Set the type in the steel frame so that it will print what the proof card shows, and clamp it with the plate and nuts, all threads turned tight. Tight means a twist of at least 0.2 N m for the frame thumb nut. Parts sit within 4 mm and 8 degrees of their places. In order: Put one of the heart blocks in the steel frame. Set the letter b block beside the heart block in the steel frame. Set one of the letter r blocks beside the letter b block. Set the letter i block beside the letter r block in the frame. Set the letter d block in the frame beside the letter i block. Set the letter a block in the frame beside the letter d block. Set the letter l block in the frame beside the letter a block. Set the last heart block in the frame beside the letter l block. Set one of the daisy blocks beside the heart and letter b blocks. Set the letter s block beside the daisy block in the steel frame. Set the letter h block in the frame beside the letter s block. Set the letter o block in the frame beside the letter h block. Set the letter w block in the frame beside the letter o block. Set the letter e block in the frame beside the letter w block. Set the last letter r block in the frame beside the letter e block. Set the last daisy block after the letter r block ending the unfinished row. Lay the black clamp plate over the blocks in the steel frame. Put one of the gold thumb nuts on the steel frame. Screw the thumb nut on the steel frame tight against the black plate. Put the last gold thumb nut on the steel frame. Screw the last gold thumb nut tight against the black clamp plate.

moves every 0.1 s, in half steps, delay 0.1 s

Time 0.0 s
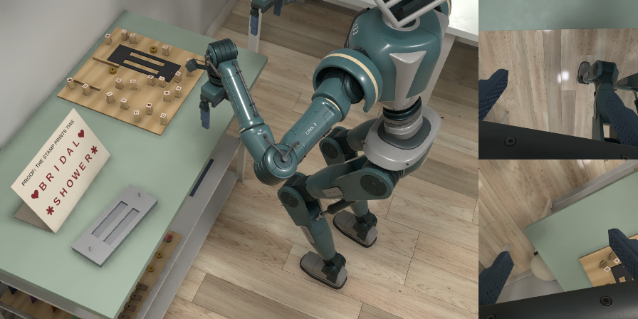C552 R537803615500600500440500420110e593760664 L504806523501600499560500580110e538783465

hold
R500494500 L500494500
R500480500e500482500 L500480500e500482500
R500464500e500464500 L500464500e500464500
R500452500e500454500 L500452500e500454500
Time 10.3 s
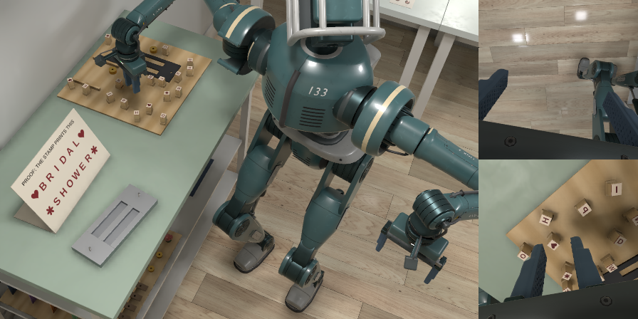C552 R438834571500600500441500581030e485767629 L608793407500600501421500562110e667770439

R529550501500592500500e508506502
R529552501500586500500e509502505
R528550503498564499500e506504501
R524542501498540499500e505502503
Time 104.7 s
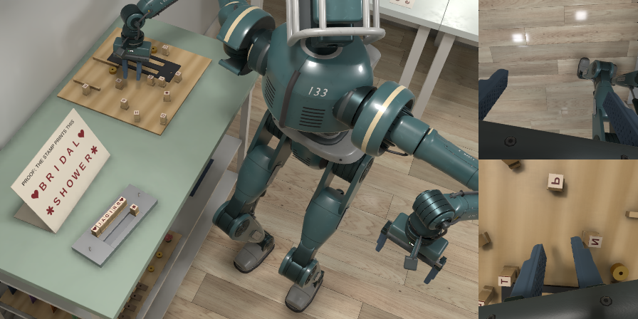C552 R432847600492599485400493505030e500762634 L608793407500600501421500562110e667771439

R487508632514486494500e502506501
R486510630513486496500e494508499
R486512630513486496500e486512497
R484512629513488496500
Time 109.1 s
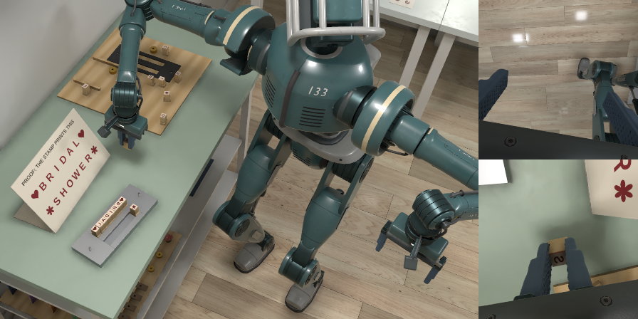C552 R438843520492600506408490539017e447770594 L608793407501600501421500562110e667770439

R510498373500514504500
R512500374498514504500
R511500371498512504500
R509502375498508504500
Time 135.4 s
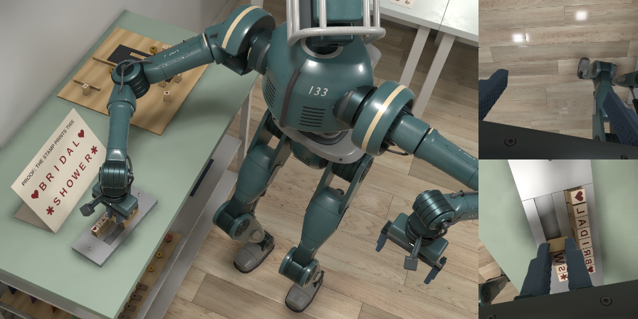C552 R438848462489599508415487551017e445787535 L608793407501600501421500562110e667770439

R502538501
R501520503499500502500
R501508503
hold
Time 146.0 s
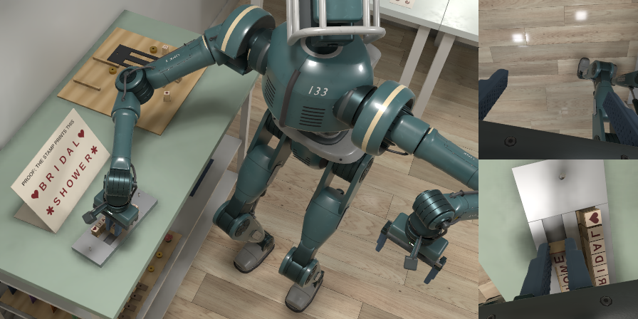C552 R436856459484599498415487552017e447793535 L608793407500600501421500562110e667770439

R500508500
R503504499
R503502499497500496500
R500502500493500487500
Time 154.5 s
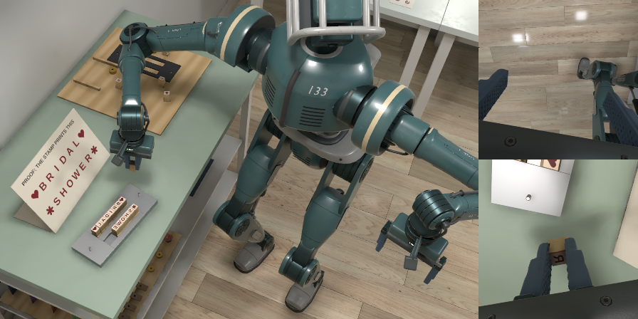C552 R444844501492600505401492513017e444792574 L608793407501600501421500562110e667770439

R470502373496540507500
R468500372496538507500
R469504375497530505500
R472510383497522505500
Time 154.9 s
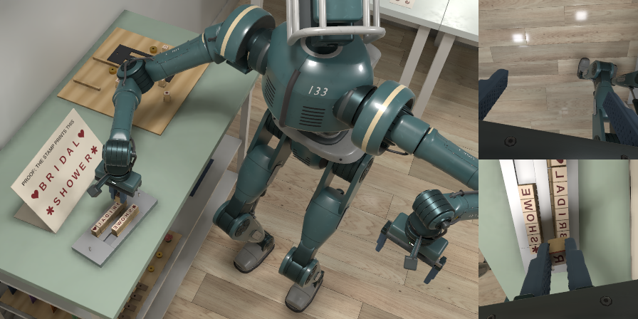C552 R438844474490599507410488542017e446798545 L608793407501600501421500562110e667770439

R480526416
R489544454496504503500
R495548484
R498542499
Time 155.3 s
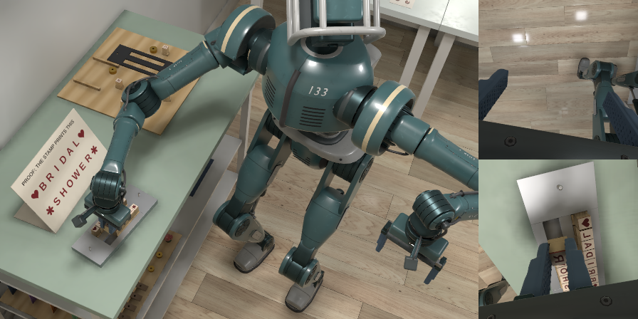C552 R434849455489599507415487551017e452797526 L608793407501600501421500562110e667770439

R501524503
R501510503
hold
hold
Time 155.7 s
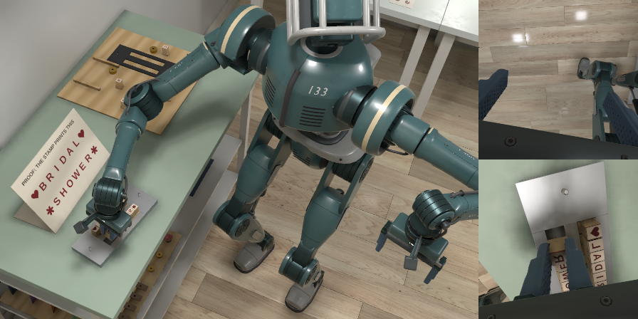C552 R434854455489599506415487551017e453799526 L608793407501600501421500562110e667770439

R499502502
R502506505
R504508506
R504508506
R503510504
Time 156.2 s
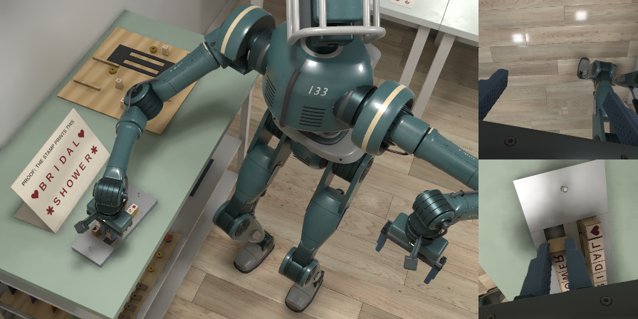C552 R434855456489599506415487551017e453800527 L608793407501600501421500562110e667770439

R501510503
R500506500
R501502498
R501502498495500493500
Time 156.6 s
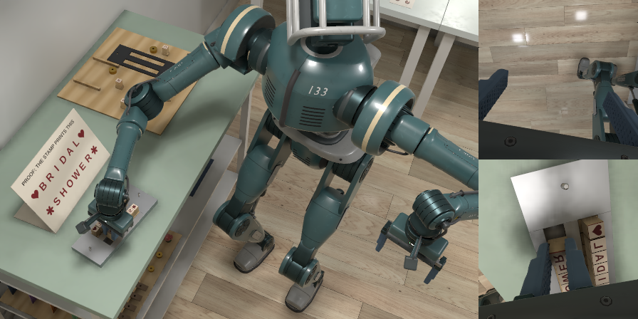C552 R435857457489599506415487551017e453801528 L608793407501600501421500562110e667770439

R500506500490500484500
R498508504490500484500
R500508504493500487500
R502508505
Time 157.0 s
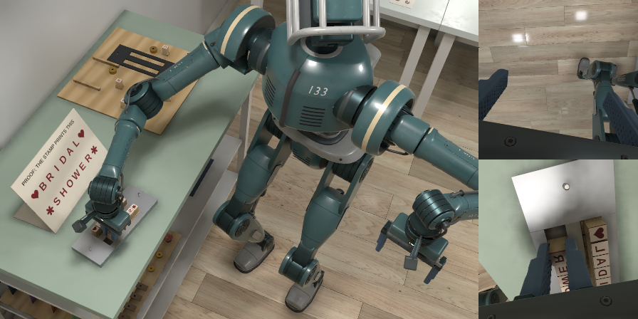C552 R435858457497600501415497552017e453801530 L608793407501600501421500562110e667770439

R501508503
hold
hold
R500500500
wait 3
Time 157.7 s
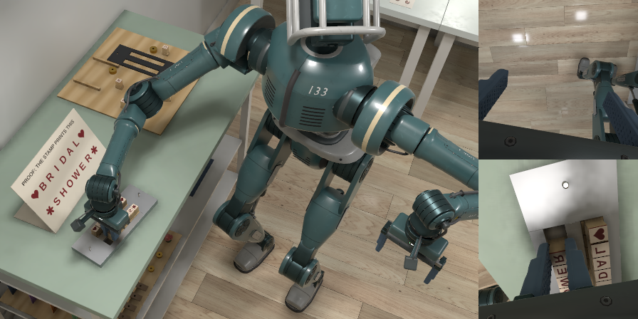C552 R435859457500600500415500552017e452802531 L608793407501600501421500562110e667770439

R500500500500500500513
hold
hold
hold
R500494500
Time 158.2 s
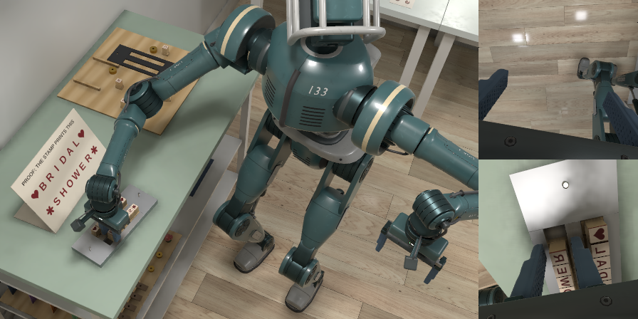C552 R435859457500600500415500552030e452802531 L608793407501600501421500562110e667770439

R499476502
R502458510
R510450534500498500500
R515456564500496500500
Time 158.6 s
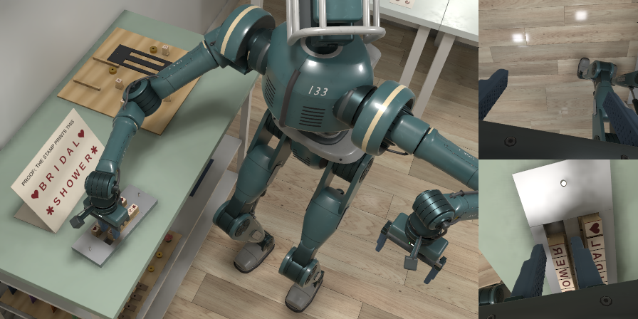C552 R435855458500600500415500552030e451800532 L608793407501600501421500562110e667770439

R518474597500492500500
R524490617501486498500
R527500624503482499500
R527502624503482499500
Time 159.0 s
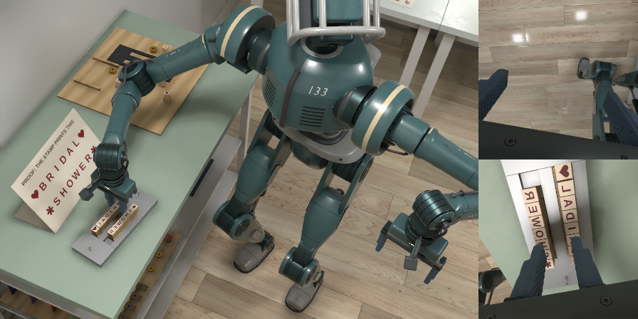C552 R439848476499600499412500547030e446800552 L608793407500600501421500562110e667770439

R528502626501482498500
R528502626501482498500
R528502626501480498500
R526500625502480496500
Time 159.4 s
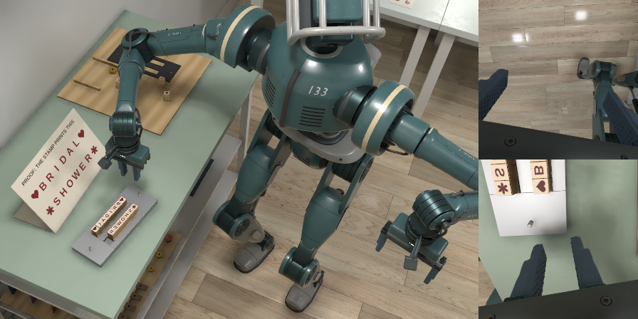C552 R444848502499600499406499535030e446793579 L608793407500600501421500562110e667770439

R526500623501482498500
R527500624501482498500
R527500624501482498500
R526500623501482498500
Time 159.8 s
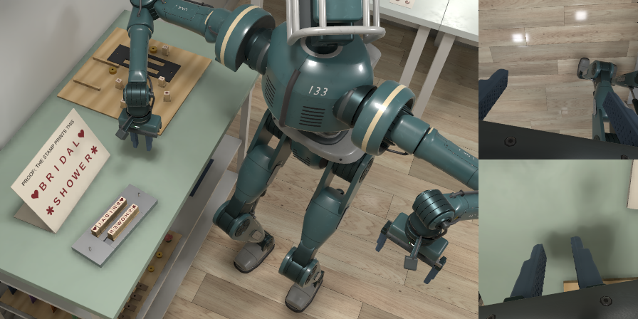C552 R449848529499600499402500521030e452770601 L608793407500600501421500562110e667770439

R526500623501482498500
R526502623501482498500
R525506620500482500500
R524510622500484500500
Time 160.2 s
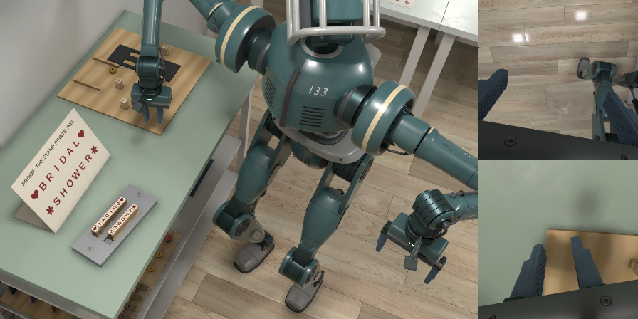C552 R455848555500600500400500508030e463741609 L608793407500600501421500562110e667770439

R524512617500488500500
R522512607500490500500
R515508581
R511506555
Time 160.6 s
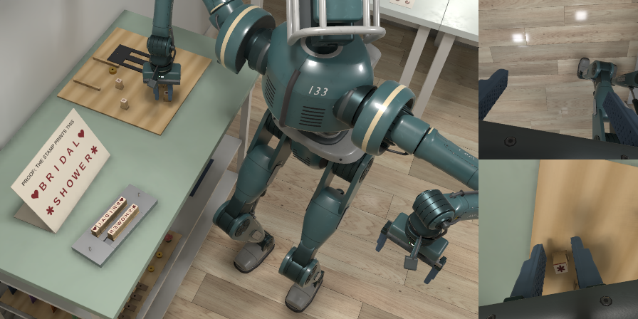C552 R460851580500600499400500497030e472726608 L608793407500600501421500562110e667770439

R505502525
hold
hold
hold
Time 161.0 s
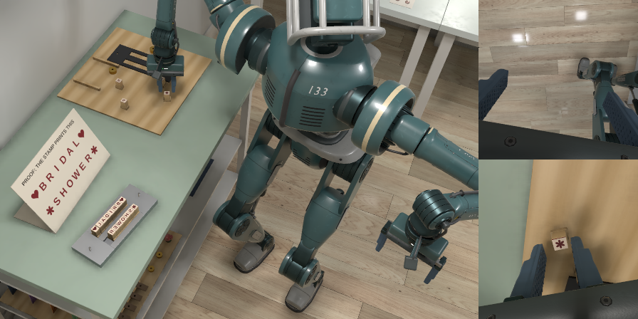C552 R461851588500600500400500496030e473724608 L608793407500600501421500562110e667770439

R498518499
R496536498
R496538498
R500530500500500500470
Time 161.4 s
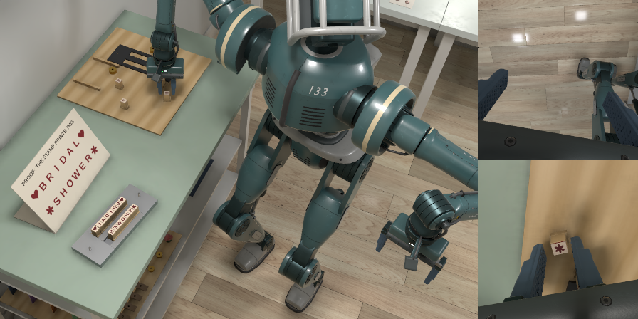C552 R461855587500600500400500496030e472728609 L608793407500600501421500562110e667770439

R501516498
hold
hold
R499496502
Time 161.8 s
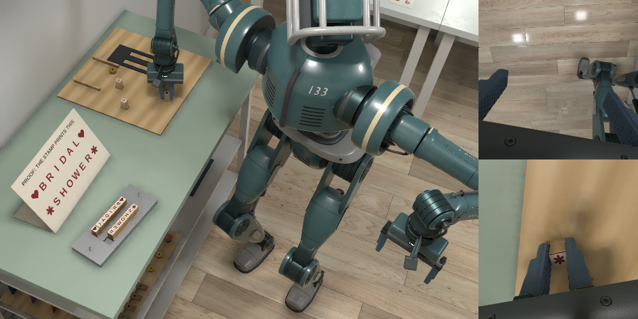C552 R461859587500600500400500496017e470733611 L608793407500600501421500562110e667770439

R500478500
R499456497
R497438483
R492434462502502501500
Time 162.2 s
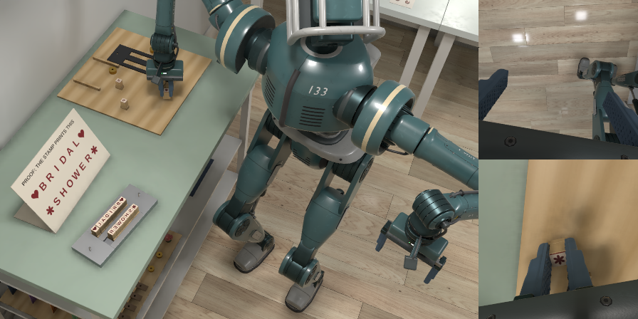C552 R461855587500600500400500497017e472728609 L608793407501600501421500562110e667770439

R485454427502506501500
R480478398500510500500
R475494380501512503500
R472500378503514504500
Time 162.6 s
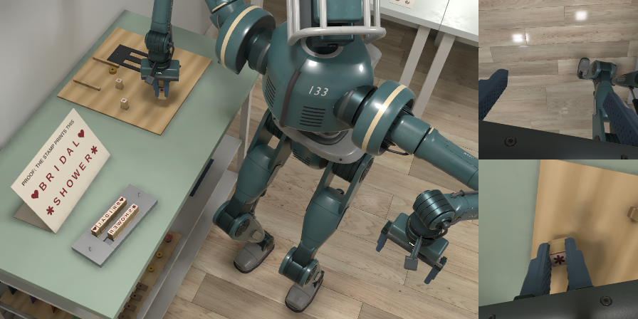C552 R458844573499600501400499501017e473723606 L608793407501600501421500562110e667770439

R472500378500516504500
R472500378500518504500
R473500381502516505500
R473500385502516505500
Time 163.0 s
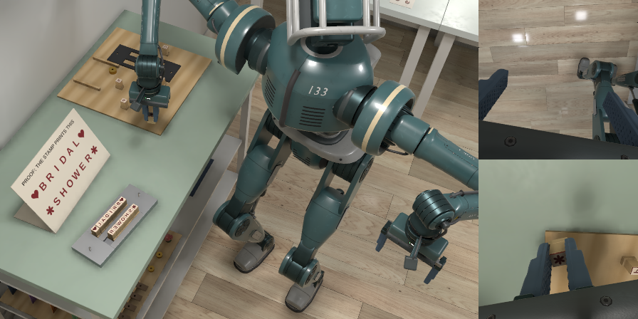C552 R452844546497600502401497513017e459745606 L608793407500600501421500562110e667770439

R472500387500516504500e460684446
R472502383500516504500e468672412
R473500376502516505500e474644384
R474500375502516505500
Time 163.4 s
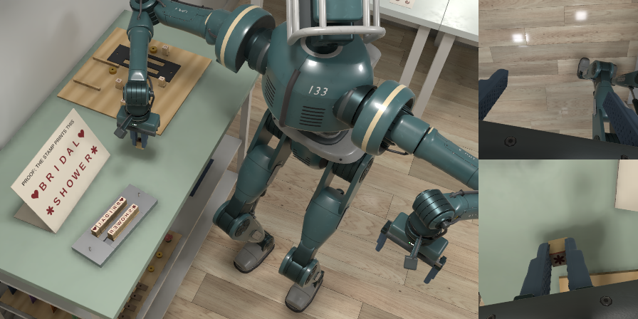C552 R446844522495600503403494525017e450782595 L608793407500600501421500562110e667770439

R474500375499516506500
R473502376499516506500
R473502376500516504500e495522372
R473502376500518504500e497498373
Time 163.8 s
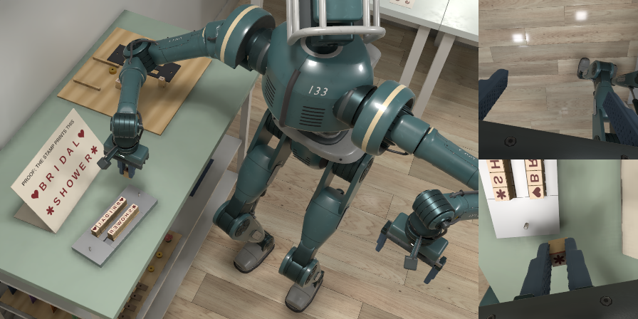C552 R441844495493600505408491537017e447801567 L608793407501600501421500562110e667770439

R472500378499516506500
R470500377499514506500
R471506380499512506500
R474514391497508505500
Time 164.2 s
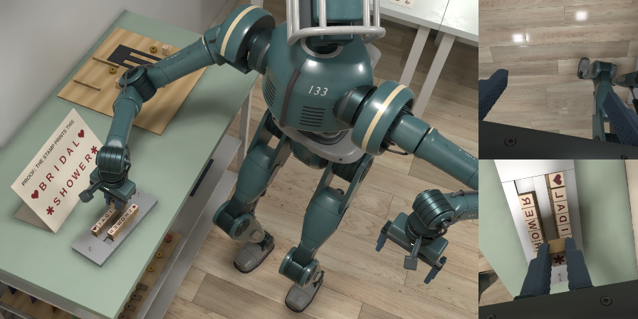C552 R435844468491599507413488548017e448800539 L608793407501600501421500562110e667770439

R482530424498504504500
R490544462
R496548489
R499540502
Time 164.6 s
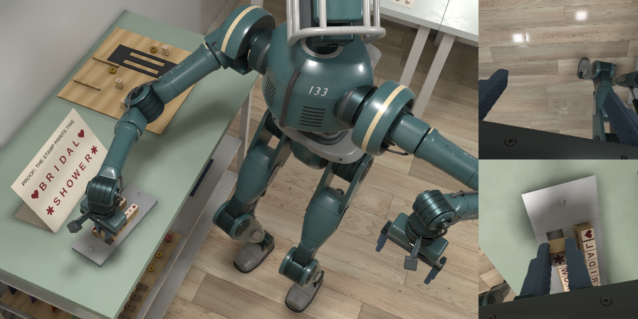C552 R432849452489599508416487552017e455797521 L608793407501600501421500562110e667770439

R500522504
hold
R499502502
R500502500
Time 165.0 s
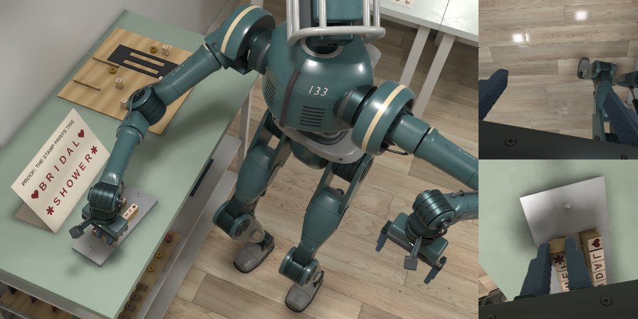C552 R432854452489599507415487552017e455799522 L608793407501600501421500562110e667770439

hold
R501504503
R502506505
R503508508
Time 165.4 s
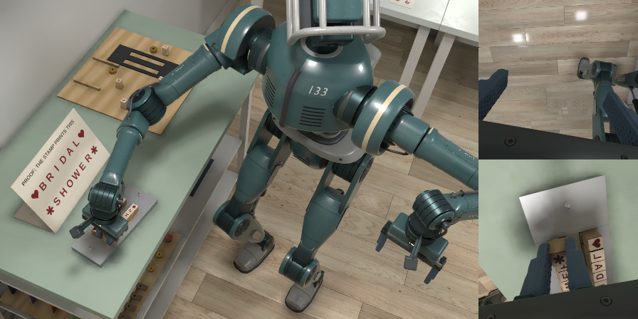C552 R432855452489599507415487552017e455799522 L608793407500600501421500562110e667770439

R504508506
R503508504
R502508501
hold
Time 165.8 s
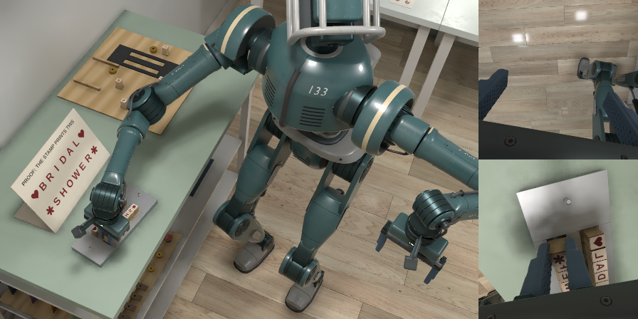C552 R433857453489599507415487552017e455800523 L608793407500600501421500562110e667770439

R503504499499500497500
R500504500494500490500
R499506502490500484500
R497508501492500485500
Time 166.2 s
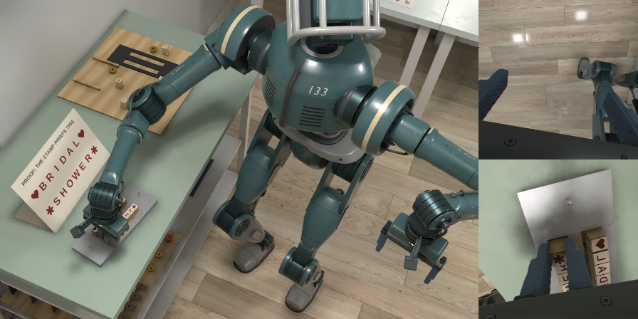C552 R433858453493600504415492552017e455801524 L608793407500600501421500562110e667770439

R497508501494500490500
R500508500496500496500
R500506500
hold
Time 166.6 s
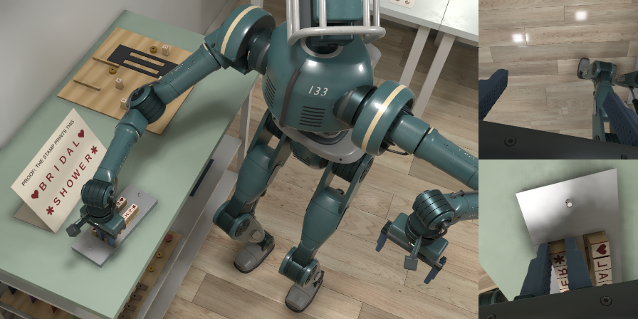C552 R433859453500600500415500552017e455802526 L608793407500600501421500562110e667770439

hold
R500504500500500500513
hold
hold
hold
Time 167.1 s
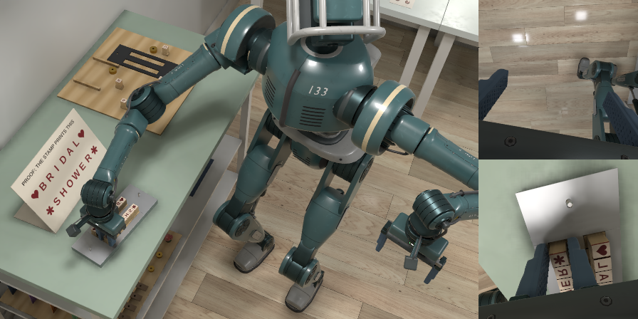C552 R433860453500600500415500552027e455802526 L608793407501600501421500562110e667770439

R500486500
R499466502
R500450518500500500540
R501448547500502500540
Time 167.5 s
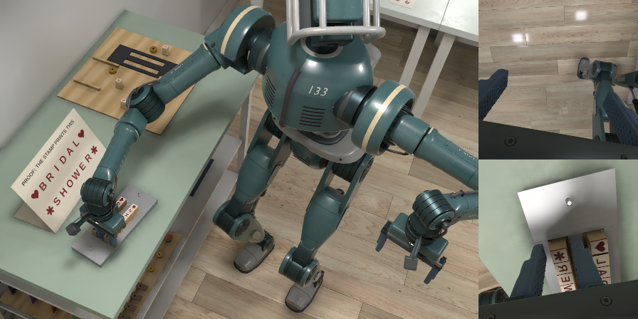C552 R433857453500600500415500552030e454801526 L608793407501600501421500562110e667770439

R501460581500508500540
R501480608501516498540e476516609
R504496625501524498540
R504500630501530498540
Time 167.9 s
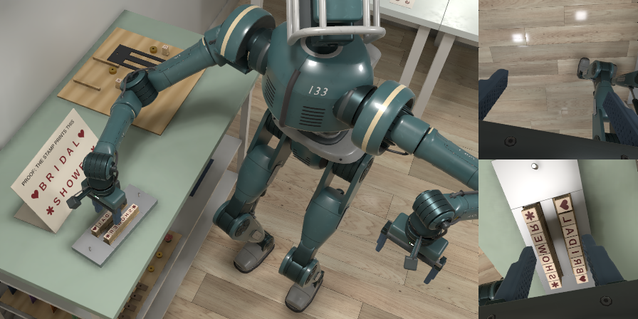C552 R433848469500600499418500557058e448801543 L608793407500600501421500562110e667770439

R504500630501532498537
R503502631503534499500
R501502631503534499500
R502500629501534498500
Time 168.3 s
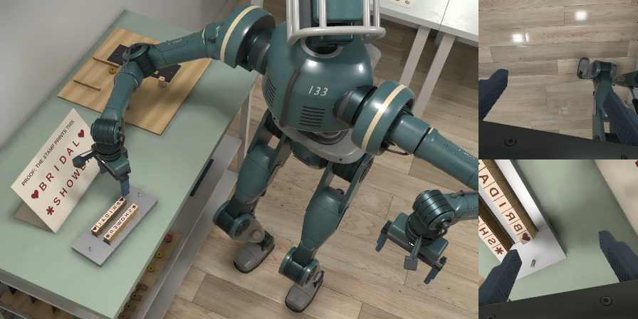C552 R433848496499600500433500574094e447800571 L608793407500600501421500562110e667770439

R502500629501534498500
R502502629501534498500
R503502627501534498500
R505498628501534498500
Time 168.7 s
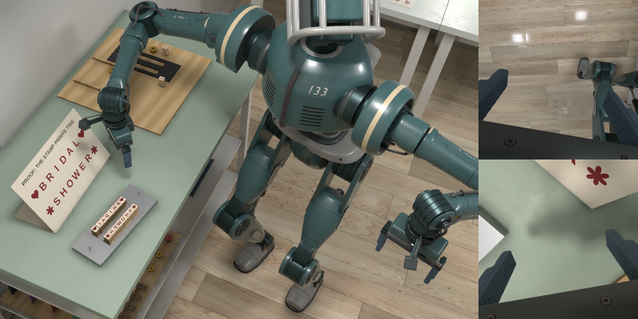C552 R433848524500600500454500589104e450782597 L608793407500600501421500562110e667770439

R503498627501534498500
R500498630500536500500
R500498630500536500500
R500498630500534500500
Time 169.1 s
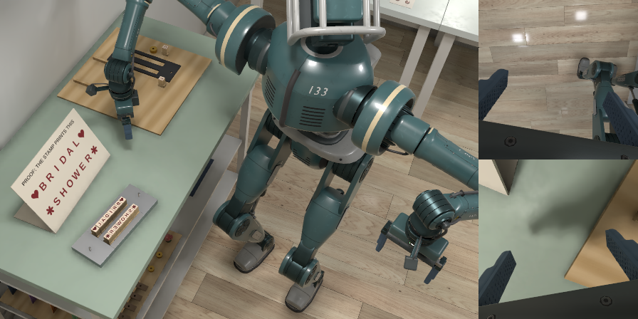C552 R434849551500600500478500598104e457745604 L608793407500600501421500562110e667770439

R500498628500534500500
R499500627500534500500
R500502630500534500500
R502504629500534500500
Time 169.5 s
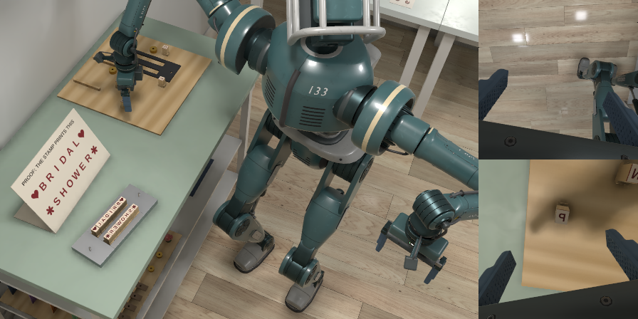C552 R434848579500600500503500600104e467731607 L608793407500600501421500562110e667770439

R502504629500534500500
R502504629502532501500
R503506627503526499500
R502508624501520498500e536528540
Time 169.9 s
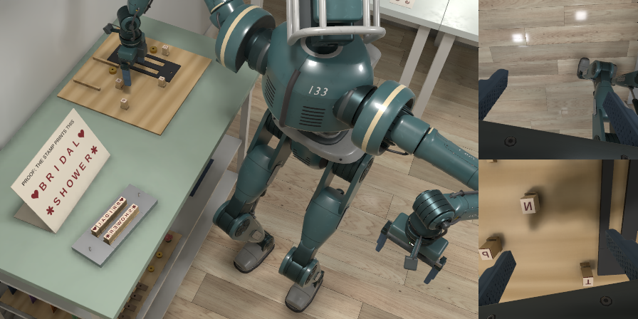C552 R434849606500600499528501596104e475730613 L608793407500600501421500562110e667770439

R502506606500514500500e533530537
R502504580
R503502548
hold
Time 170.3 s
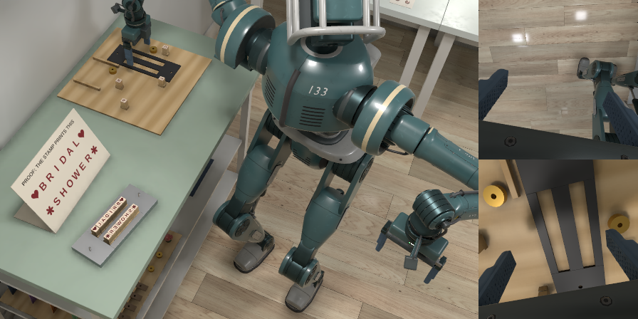C552 R434850629500600500538501593104e481736621 L608793407500600501421500562110e667770439

R500500504
hold
hold
R487514503
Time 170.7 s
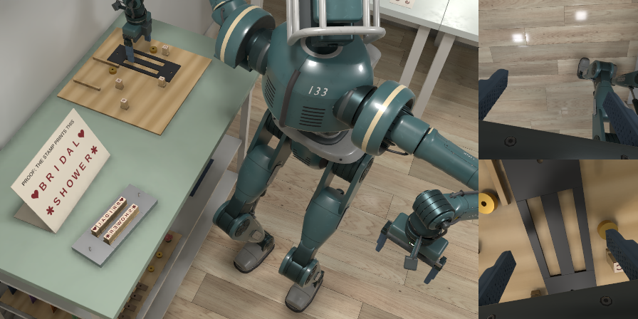C552 R435850631500600500537500593104e482737621 L608793407500600501421500562110e667770439

R479530505501500498500
R484548505
R492554503503502499500
R499546502
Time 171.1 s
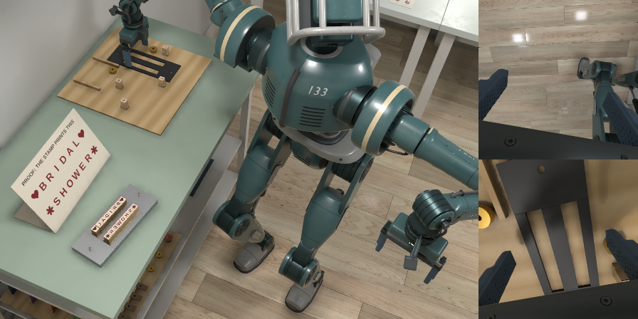C552 R432858632501600500538499593104e478742621 L608793407501600501421500562110e667770439

R502530501
R500514500
hold
hold
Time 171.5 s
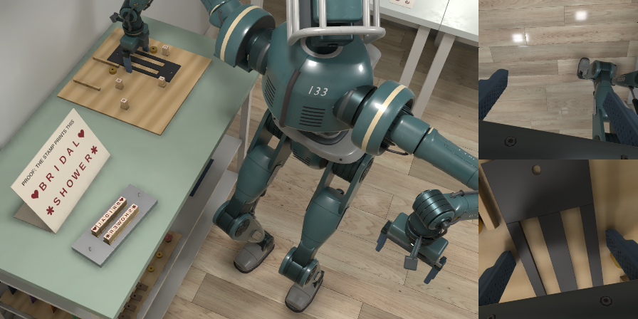C552 R432863632501600501538498592104e474746620 L608793407500600501421500562110e667770439

R500500500500500500460
R500500500500500500460
R500500500500500500460
R500500500500500500460
R500500500500500500460
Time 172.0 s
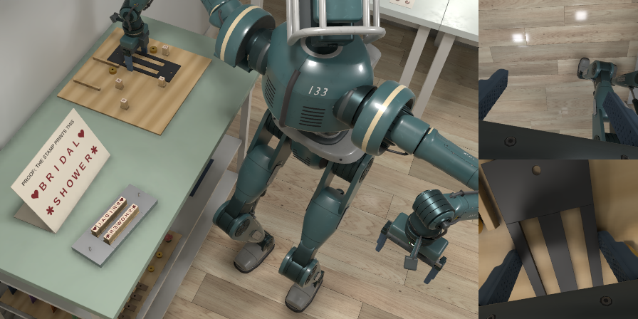C552 R432863632501600501538498592088e474747620 L608793407501600501421500562110e667770439

R500500500500500500490
R500496500500500500490
R500482500500500500490
R500462500
R501442498
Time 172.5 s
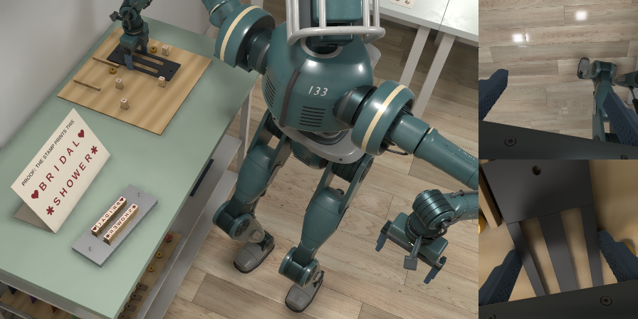C552 R431861632501600501538498592087e474745620 L608793407501600501421500562110e667770439

R505432491
R508440466500498500500e527452496
R514458437500494500500
R518478415498488499500
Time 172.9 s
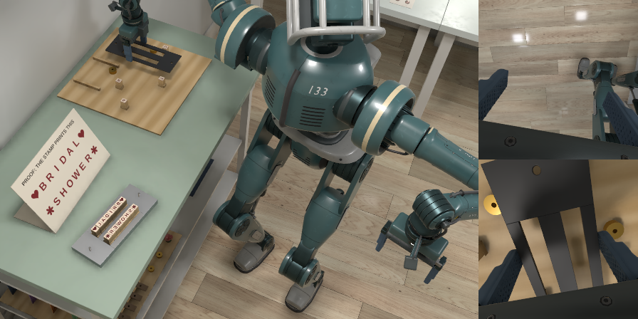C552 R433848627500600502537498593087e480736620 L608793407501600501421500562110e667770439

R522492403498484499500
R523498397500480500500
R523500397500474500500
R523500397498472499500e475484470
